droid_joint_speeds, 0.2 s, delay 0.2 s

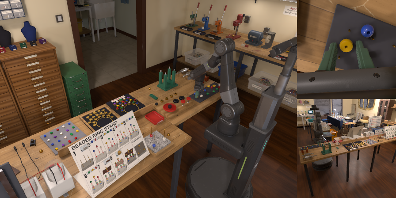R joints 6 29 106 0 45 -30, 433 -108 30, 0 0 -100, 40 -91 0, 33. Torso joints 407. Base. Camera -469 1263 1065, 61 -55 -56, -66 -75 1

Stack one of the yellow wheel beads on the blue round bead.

[0.00, 0.00, 0.00, 0.00, 0.00, 0.00, 0.82, 0.000, 0.000, 0.000, 0.00]
